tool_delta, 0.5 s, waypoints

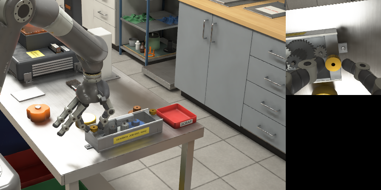R -152 834 1441, 0 100 0, -92 0 -40, 28, tips 0 -27 176, 30 125 157, 0 24 178, -30 124 157. Camera 919, 1 44 90, 100 -2 0

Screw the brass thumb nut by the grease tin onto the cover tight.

R500500500500500506479t500510497i500494505m500486496r500495505
